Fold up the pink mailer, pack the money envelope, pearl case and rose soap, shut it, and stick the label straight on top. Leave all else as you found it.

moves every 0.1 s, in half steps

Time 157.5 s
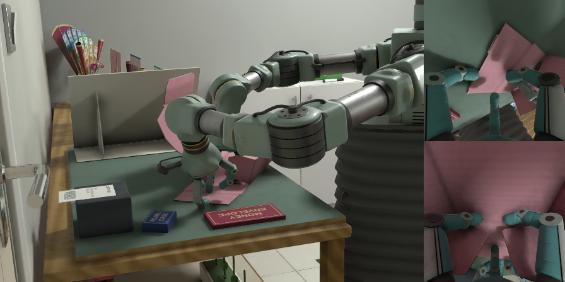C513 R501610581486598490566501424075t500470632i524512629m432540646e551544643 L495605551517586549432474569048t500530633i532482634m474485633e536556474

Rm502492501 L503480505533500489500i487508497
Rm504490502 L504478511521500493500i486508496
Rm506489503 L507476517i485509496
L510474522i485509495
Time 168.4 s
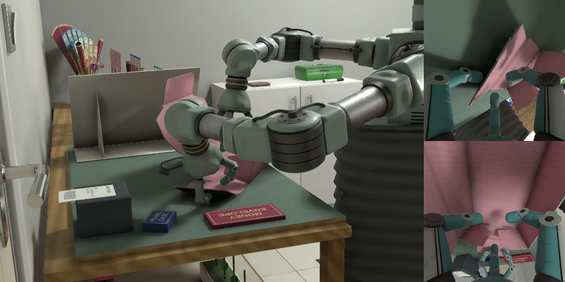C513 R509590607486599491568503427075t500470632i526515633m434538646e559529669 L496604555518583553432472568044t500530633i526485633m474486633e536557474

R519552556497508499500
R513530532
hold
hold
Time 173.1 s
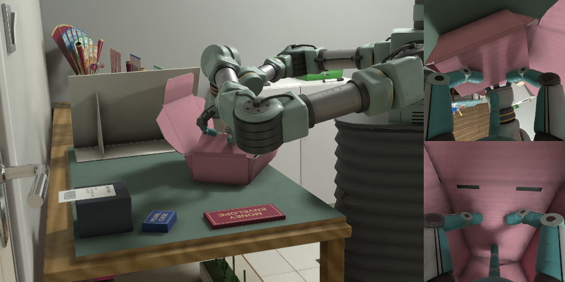C513 R514609621486598490566501424075t500470632i525514630m433539647e566542682 L506581595503585552401496511044t500530633i525485632m474485633e522556502

L482506487499422457500
L482508485500422454500
L485508481500424454500
L485508481499424453500
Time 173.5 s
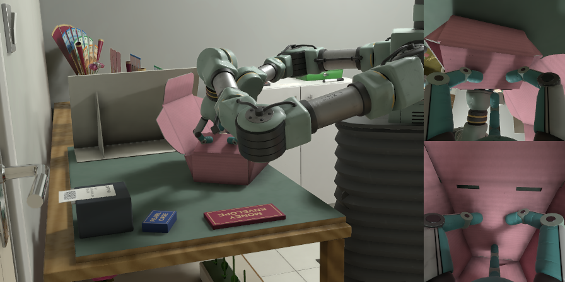C513 R514609621486598490566501424075t500470632i525514630m433539647e566542682 L502582592501585553411524463044t500530633i526485632m474485633e523559501

L488510479499424453500
L493510479499424453500i501499501
L496512477499422453500
L496512477498426455500
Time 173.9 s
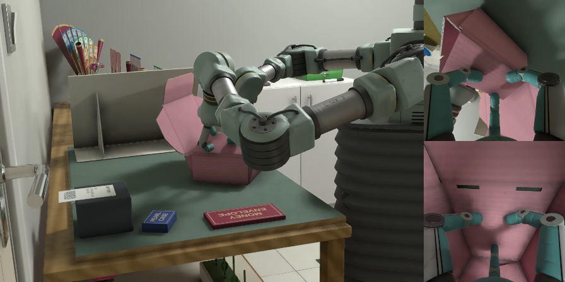C513 R514609621486598490566501424075t500470632i525514630m433539647e566542682 L501584589501585553439542433044t500530633i526485633m474485633e524563499

L499520482493446467500
L501530490488470482500i501500500
L503538496483488494500
L501538497482496501500
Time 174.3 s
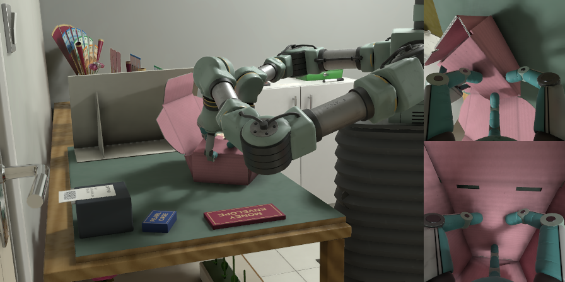C513 R514609621486598490566501424075t500470632i525514630m433539647e566542682 L501589587501588548464545418044t500530633i525483631m474485633e525565499

L501528497486498503500
L498520496
L496514493498500501500i503503504
L492510486
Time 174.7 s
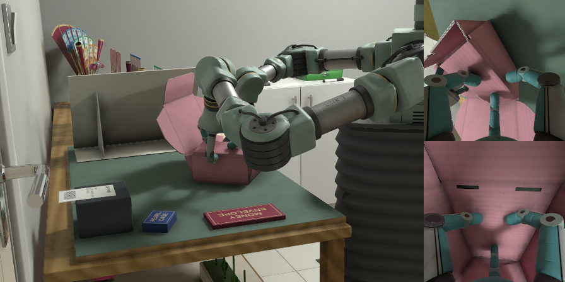C513 R514610621486598490565502424075t500470632i525514630m433539647e566542682 L501590586501590544464542416045t500530633i524480629m474485633e524564500

L491506480504500500500i504505506
L490506478i504506506
L495510482i505507505
L497516490496502502500i505508504
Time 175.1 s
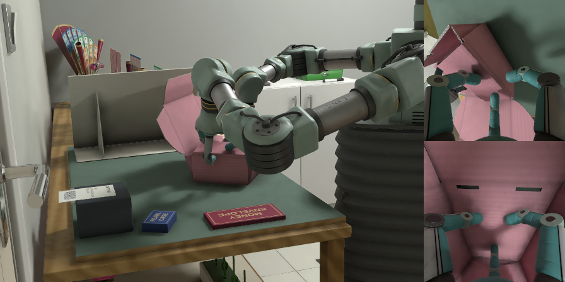C513 R514610621486598490565501424075t500470632i525514630m433539647e566542682 L500590583501589546465544417045t500530633i523479633m474485633e526564497

L500520500495502503500i506509503
L501522506493500504500
L503524510493500504500i507509504
L504526511491500505500i508509505
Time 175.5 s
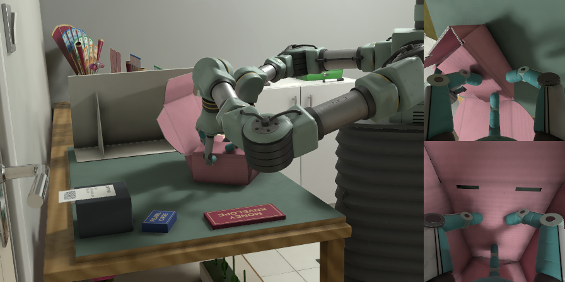C513 R514609621486598490565502424075t500470632i524514630m433539647e566542682 L500590583501590544464541416043t500530633i523482630m474485633e525564498

L502530512491500505500i509509505
L503532514489500506500i510509506
Li512509508
L499532507493500504500i513508509
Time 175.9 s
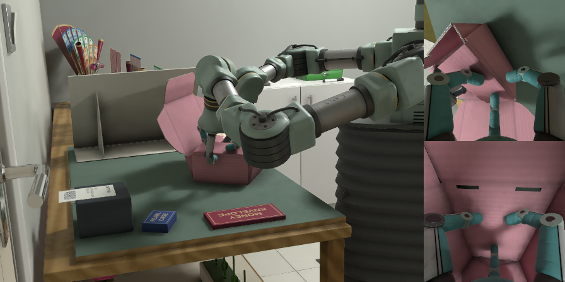C513 R514610621486598490565502424075t500470632i524514630m433539647e566542682 L501590585499591541464538415042t500530633i523486628m474485633e524563500

Li514507510
Li515506511
Li515505511
Li516504512
L500536504496500505500i517503512
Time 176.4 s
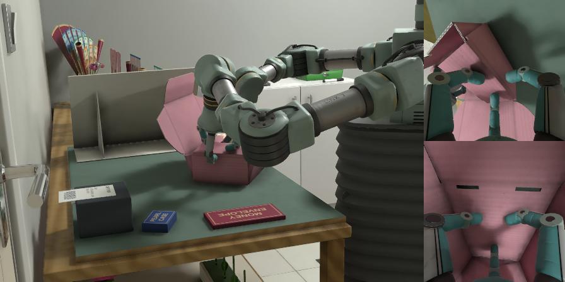C513 R514610621486598490565502424075t500470632i524514630m433539647e566543682 L501590585500592540465537414042t500530633i523487628m474485633e523562501

L501540506494500506500
L503544510490498508500
L504548511489498509500
Li518502512
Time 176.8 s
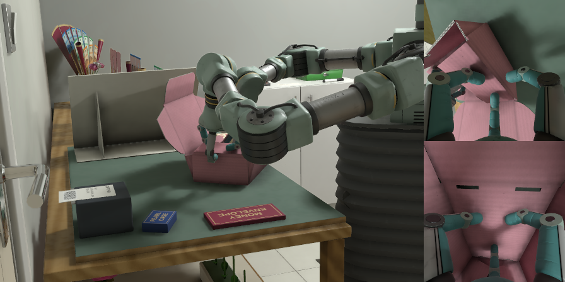C513 R514609621486598490565502424075t500470632i524514630m433539647e566543682 L501590586499593537465534413042t500530633i523488628m474485633e523561502

L502550508492500507500
hold
Li519501513
Li519500513
hold
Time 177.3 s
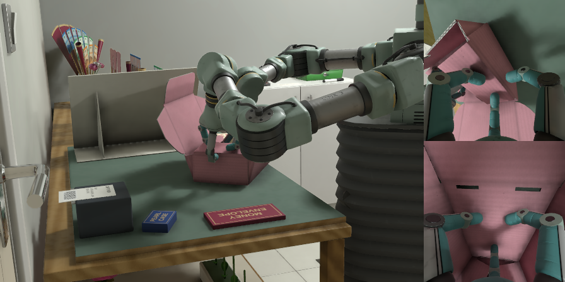C513 R514610621486598490565502424075t500470632i524514630m433539647e566543682 L501591586499593536465533412041t500530633i523488628m474485633e522560503

hold
L500542504i520499513
R501512502 L500534504
R500490509 L500526504
R503464519504500500500 L500514500
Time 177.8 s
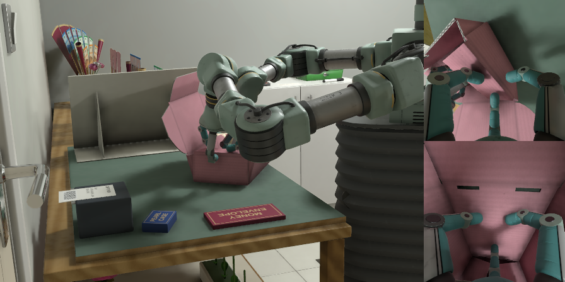C513 R514609622486599490565502424074t500470632i524515631m435539647e566542682 L501591587498594535465532412043t500530633i525487630m474485633e522561504

R512454543506502499500m501498500 L500514500i519499512
R523452567506502499500m497498498
R537466596508502498500m496500498
R543478616509500495500m498501499 Li517499509
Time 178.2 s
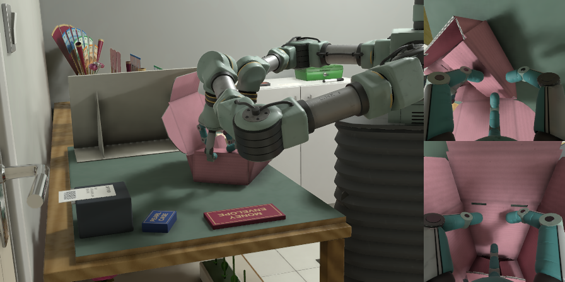C513 R518602633487599494565504424074t500470632i526515633m435537646e570536688 L500590586497594535465532412044t500530633i526487632m474485633e522560504

R547486627507500492500m499501500 Li517498509
R548490629504500486500
R544494626503500485500 Li517497509
R537494621501500486500
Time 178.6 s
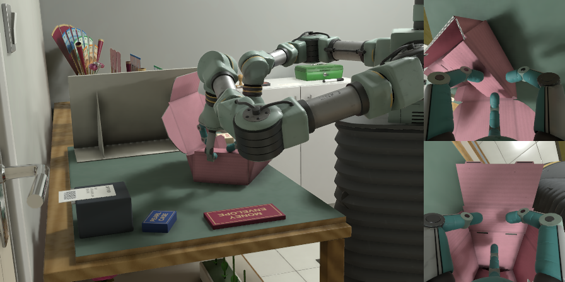C513 R526601654493600497565502424075t500470632i526515633m434538646e582533700 L500590586497594535465531412044t500530633i526487632m474485633e522560503

R514500613500500496500
R486502608499500507500 Li517496509
R459506607499500519500
R446508605500500525500 Li517495509
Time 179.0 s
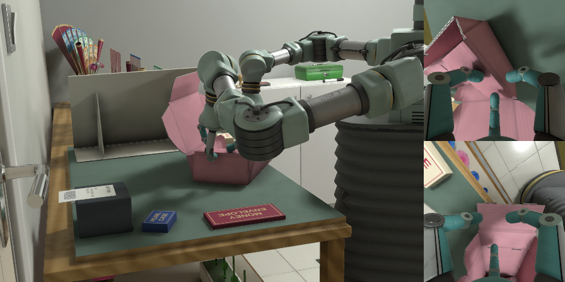C513 R524602672490599496565504424075t500470632i526515633m434538646e591533707 L501590586497594535465531412044t500530633i526486632m474485633e522560503

R457506579500500521500
R476504543
Li518494509
hold
